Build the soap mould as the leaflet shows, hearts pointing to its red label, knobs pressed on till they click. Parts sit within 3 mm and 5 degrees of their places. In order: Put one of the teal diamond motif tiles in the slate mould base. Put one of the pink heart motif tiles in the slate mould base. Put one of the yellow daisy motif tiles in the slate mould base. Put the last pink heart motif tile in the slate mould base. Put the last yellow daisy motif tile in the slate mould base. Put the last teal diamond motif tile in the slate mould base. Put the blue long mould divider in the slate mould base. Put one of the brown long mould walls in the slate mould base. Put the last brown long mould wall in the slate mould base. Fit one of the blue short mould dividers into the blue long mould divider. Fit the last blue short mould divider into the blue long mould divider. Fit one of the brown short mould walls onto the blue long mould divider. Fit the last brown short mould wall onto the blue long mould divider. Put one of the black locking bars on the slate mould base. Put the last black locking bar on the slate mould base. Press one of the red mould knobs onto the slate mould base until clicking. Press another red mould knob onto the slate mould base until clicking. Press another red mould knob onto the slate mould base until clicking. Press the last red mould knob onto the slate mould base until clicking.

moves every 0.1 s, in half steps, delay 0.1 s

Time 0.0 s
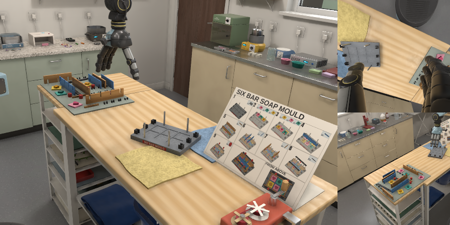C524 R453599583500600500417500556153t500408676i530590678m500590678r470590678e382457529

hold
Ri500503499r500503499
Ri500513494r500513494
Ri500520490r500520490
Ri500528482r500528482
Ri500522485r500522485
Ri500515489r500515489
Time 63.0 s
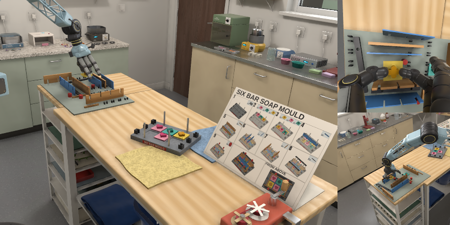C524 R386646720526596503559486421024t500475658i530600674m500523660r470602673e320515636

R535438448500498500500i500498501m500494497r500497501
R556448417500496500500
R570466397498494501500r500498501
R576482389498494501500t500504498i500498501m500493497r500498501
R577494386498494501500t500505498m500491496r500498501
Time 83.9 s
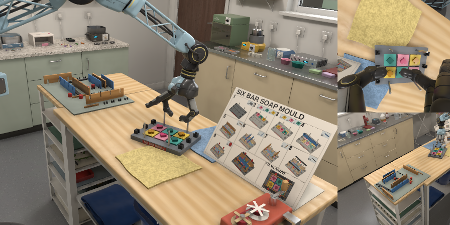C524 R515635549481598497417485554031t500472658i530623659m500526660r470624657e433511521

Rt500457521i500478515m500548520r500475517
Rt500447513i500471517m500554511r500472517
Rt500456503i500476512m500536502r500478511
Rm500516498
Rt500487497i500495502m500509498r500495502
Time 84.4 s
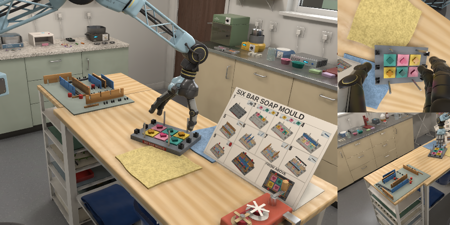C524 R515635549481598497417485554138t500421679i530596676m500582680r470595676e433511521

hold
R498496501t500499499i500497501m500500499r500497501
R486486513500502500500t500504500i500494501m500494500r500493501
R469472532500504500500t500508499i500491500m500490500r500491500
R444470558500508500500t500510500i500490500m500490500r500490500
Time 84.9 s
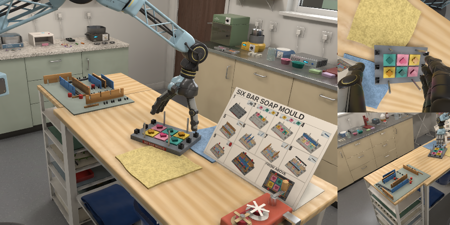C524 R514634549481598497417485554153t500410676i530588678m500586678r470588678e432509521

R421478578499514498500t500510499i500490499m500489499r500490499
R410490588499524498500t500509500i500490500m500489500r500489500
R407494592501532497500t500507500i500489500m500489500r500489500
R406498590502534499500t500506500i500489500m500489500r500489500
R407498592502536499500t500507500i500489500m500489500r500489500
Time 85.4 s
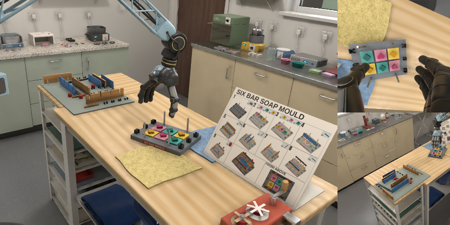C524 R494629569483598500427487568123t500424676i530572678m500569678r470571678e422494529

R407498592501536497500t500507500i500489500m500489500r500489500
R407498592499536498500t500508499i500489500m500489500r500489500
R406498590499536498500t500509499i500488500m500488500r500488500
R407498592501536497500t500510500i500488500m500488500r500488500
R407498592501534497500t500510500i500488500m500488500r500488500
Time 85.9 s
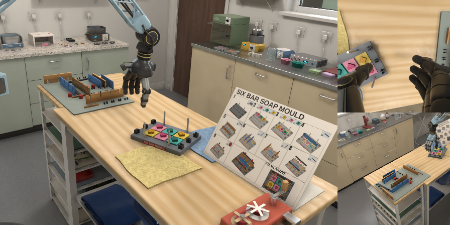C524 R470629593486599505454489588096t500434676i530555678m500553678r470555678e411482542

R407498592499534498500t500511500i500489500m500488500r500488500
R407500592499536498500t500511500i500488500m500488500r500488500
R405500592499536496500t500510500i500488500m500488500r500488500
R407498592499536496500t500510500i500488500m500488500r500488500
R406498594497536499500t500511500i500488500m500488500r500488500
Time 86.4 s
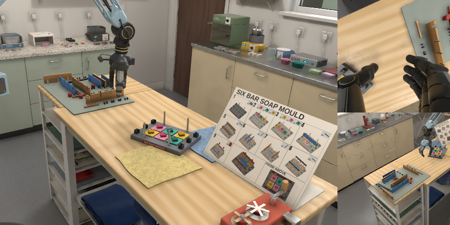C524 R445629617491599508485490598065t500448676i530538678m500535678r470537678e397474559

R410500588497534499500t500512500i500488500m500495500r500489500
R413500585499532498500t500512500i500494500m500495500r500495500
R414500583499532498500t500512500i500495500m500497500r500496500
R418498581497532499500t500512500
R420498581497532497500t500512500
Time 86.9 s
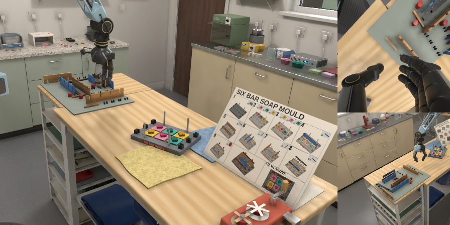C524 R421629640496600509516492598038t500463676i530524678m500524678r470524678e380471577

R420498581497530497500t500503499i500498499m500497499r500497499
R418500581499530498500t500501500i500500499m500499500r500499500
R416500582497532499500t500503500
R416500582497532499500t500504499i500499500m500499500r500499500
R413500585497534499500t500501500i500500501m500501500r500501500
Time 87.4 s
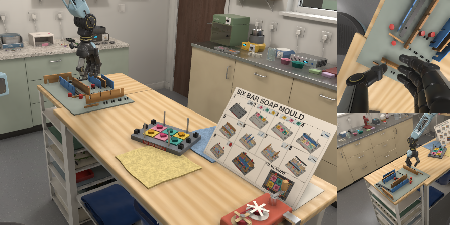C524 R400629661499600507544494590028t500471676i530522677m500522678r470522678e362472593

R411502586497534499500t500502500
R411502590497534497500i500501500
R409508591497534499500
R412522588497532499500
R419538579499526498500
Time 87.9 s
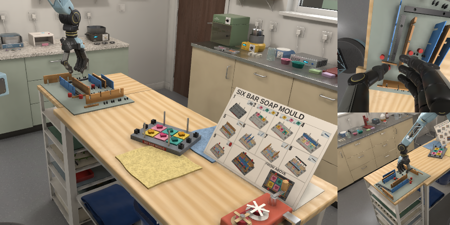C524 R376630684502600504570496572025t500475676i530522678m500523678r470523678e342478609

R436554560499518498500
R457564540500510500500
R481558519
R494544508503502501500
R498522501
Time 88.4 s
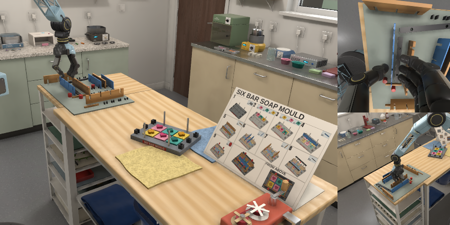C524 R362643698503600501580497560025t500475676i530523678m500523678r470523678e331492622

hold
hold
hold
hold
R500518500
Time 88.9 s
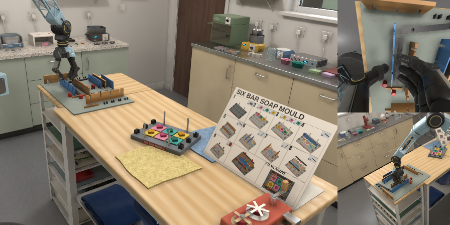C524 R361646699502600502580497560025t500475676i530523678m500523678r470523678e332493623

R499536498
R499542498
R502530499
R502514499
R502504499
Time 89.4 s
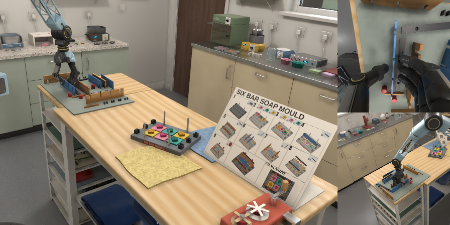C524 R361653698502600502580497560025t500475676i530523678m500523678r470523678e333498626

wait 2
Rt500502500i500499500m500498500r500498500
Rt500505500i500496500m500495500r500495500
Rr500495500
Rt500505500i500496500m500495500r500495500
Rt500505500i500496500m500495500r500495500
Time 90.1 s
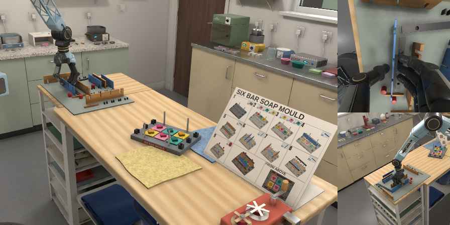C524 R361654698502600502580497560018t500478676i530520678m500519678r470519678e333498626

Rt500505500i500496500m500495500r500495500
Rt500505500i500496500m500495500r500495500
Rt500505500i500496500m500495500r500495500
Rt500505500i500496500m500495500r500495500
Rt500505500i500496500m500495500r500495500
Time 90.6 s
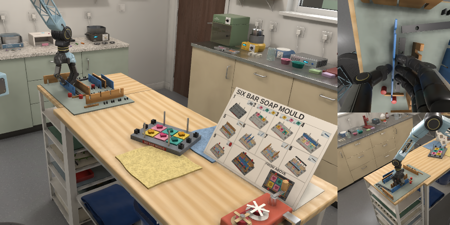C524 R361654698502600502580497560005t500485676i530515678m500513678r470513678e333498626

R500498500t500499500i500495500m500495500r500495500
R500486500t500499499i500495500m500500499r500500499
R500470500t500500499i500495500m500500499r500500499
R500452500t500508497i500499499m500497498r500497498
R500442500t500514495i500498498m500493498r500493498
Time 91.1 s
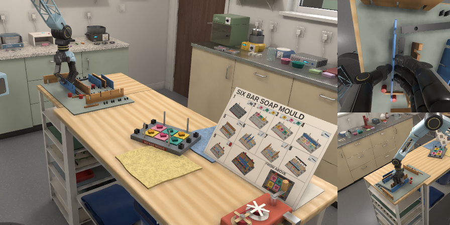C524 R361651698502600502580497560003t500484676i530509678m500510678r470510678e333496625

R500446500t500518493i500496497m500490497r500490497
R500456500i500494497
R500476500i500492497m500490496
hold
hold
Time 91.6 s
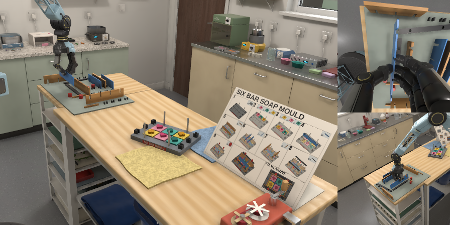C524 R362639698502600503580497560000t500487676i530510678m500509678r470509678e331489620

hold
R506472494499500498500
R516444484
R539430461500498500500
R567438437500496500500
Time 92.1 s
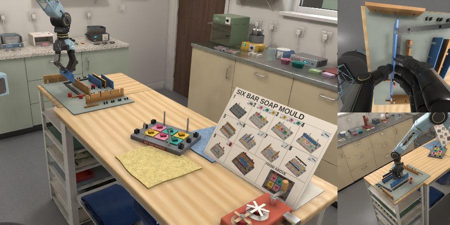C524 R363634697503600502580496560000t500487676i530510678m500509678r470509678e331486617

R589458420500494500500
R594476410500494500500
R599490406499494498500
R601496406499492498500
R601500406499492498500
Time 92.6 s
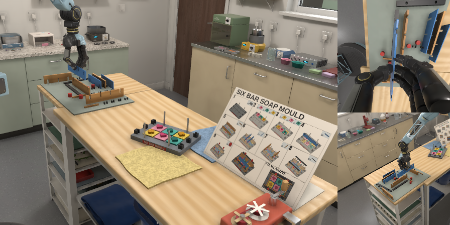C524 R385624677504600504577495564000t500487676i530510678m500509678r470509678e343474604

R599500406500492500500
R599500406500492500500
R601498406499492498500
R598500404499492498500
R599500406499492498500
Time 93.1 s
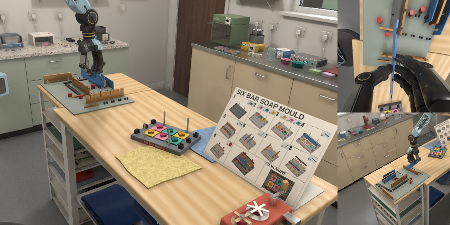C524 R411624652504600504572494570000t500487676i530510678m500509678r470509678e359469591

R598500404499494498500
R601498406501494497500
R599498406501492497500
R599498406501492497500
R599500406500492500500
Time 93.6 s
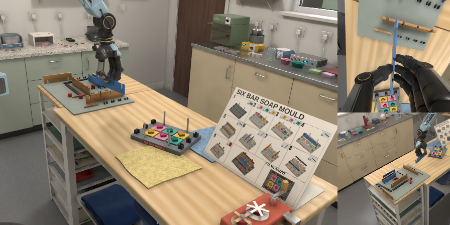C524 R438624628506600505566492574000t500487676i530510678m500509678r470509678e375468578

R600500404500492500500
R600500404501492497500t500515494i500493497m500489496
R599500406501494497500
R597500407501494497500
R599500406501492497500
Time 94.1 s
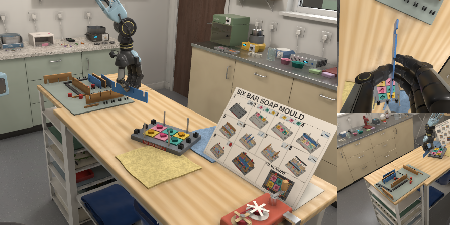C524 R464624603506600506561491579000t500487676i530510678m500509678r470509678e390471563

R600500404501492497500
R598500404502492499500
R597502407502494499500
R596506410501494497500
R586512419
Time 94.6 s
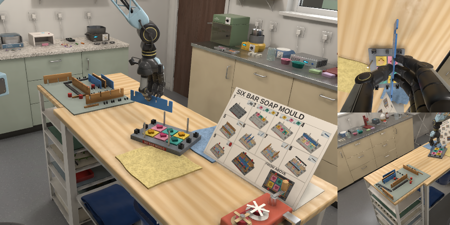C524 R490624578507599508555490583000t500487676i530510678m500509678r470509679e405477548

R570518433499498498500
R544522457
R524522477
R508514493m500489494r500492497
R501506497
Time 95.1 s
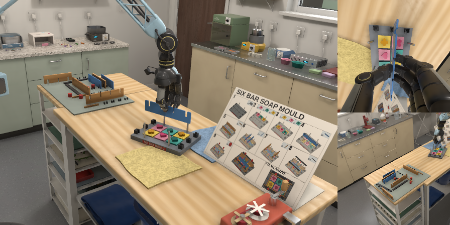C524 R506629564507599508553489584000t500487676i530510678m500509678r470509679e415486539

hold
hold
R496514501499498498500
R495530504499498496500
R497544503496500495500
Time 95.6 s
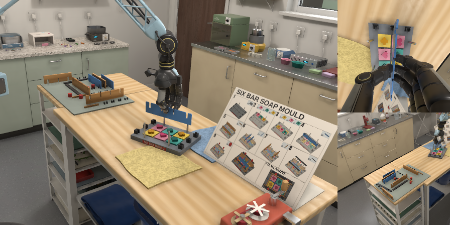C524 R507631563508599508553489584000t500487676i530510678m500509678r470509679e416487539

R498546501495500493500
R498542501496500495500
R500534500
R500528500
R498524501499498498500
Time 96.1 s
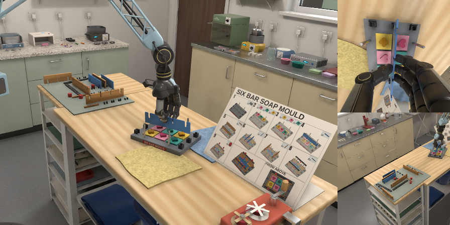C524 R506642564512599505552489585000t500487676i530510678m500509678r470509679e419492543

R496520501
R495516504
R497516503501500502500
R500516500501500504500
R501518497505500507500
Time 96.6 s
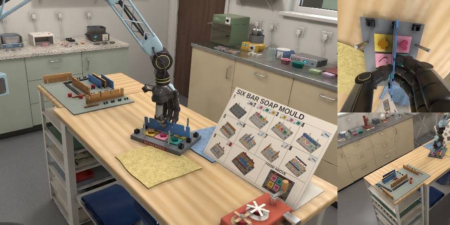C524 R506647564512599505551489585000t500487676i530510678m500509678r470509679e421495544

R505518496507500508500
hold
hold
hold
Rt500511495i500495498m500491496r500494498
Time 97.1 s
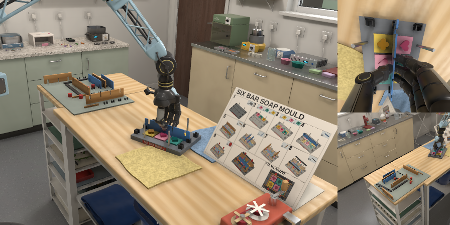C524 R507650563507599508552489585000t500487676i530510678m500509678r470509679e424498540

Rt500504499i500498500m500497499r500498500
Rt500499500i500501500m500501500r500501500
hold
Rt500499500m500501500
Rt500499500i500501500r500501500
Rt500497500i500503500m500503500r500503500
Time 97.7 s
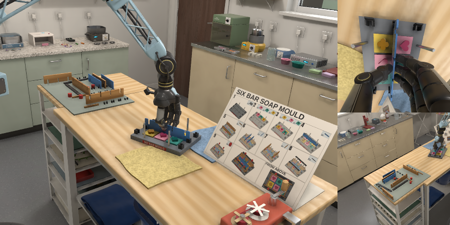C524 R507650563507599509552489585003t500485677i530512678m500511678r470510679e424498540

Rt500493499i500508500m500506500r500509499
Rt500492499m500507500
R500500500t500495499i500505500
Rt500498500i500501500
hold
R500496500t500501500
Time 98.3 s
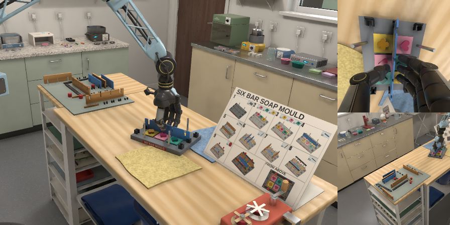C524 R507650563507599509552489585017t500478676i530519678m500518678r470519678e424498540

R500474500
R500450500
R499426503
R491420510499500503500
R466434537499502503500
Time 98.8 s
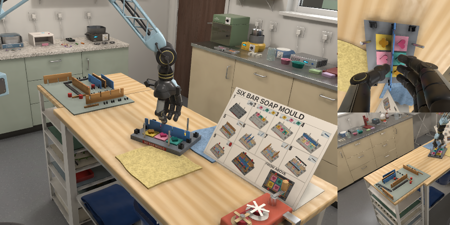C524 R507639564508599509552488585016t500479676i530518678m500518678r470519678e421493539

R439458568
R419478590498504501500e450458562
R413488596498506501500e448464569
R411496599499508503500
R411498599499508503500
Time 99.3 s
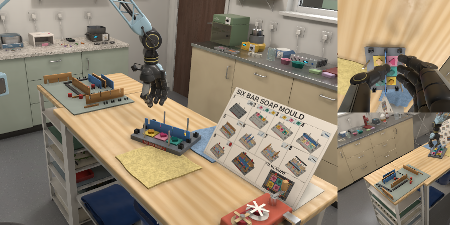C524 R488631583507599508555490583016t500479676i530518678m500518678r470519678e408481550

R411500599499508503500
R410498599499506503500
R410500599499506503500
R411500597498508501500
R411500599498508501500
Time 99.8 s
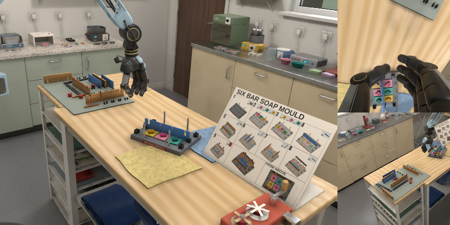C524 R465631609506600506561491579016t500479676i530518678m500518678r470519678e395476567

R411500599499508503500
R411500599501506502500
R411500599501506502500
R409500597499508503500
R410500599499508503500
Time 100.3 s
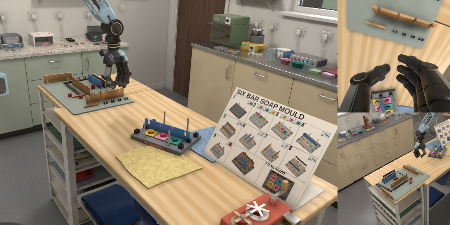C524 R441630635505600505566493574016t500479676i530518678m500518678r470519678e380474583

R411500599498508501500
R411500597500508500500
R411500599501506502500
R411500599501506502500
R411500599499508503500
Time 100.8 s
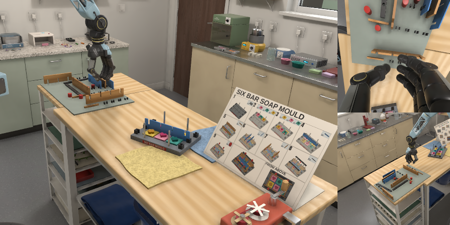C524 R417631660504600504572494570016t500479676i530518678m500518678r470519678e365477597

R409500597498508501500
R411502599500506500500
R413506596501506502500
R416520593501506502500
R420534587501506502500
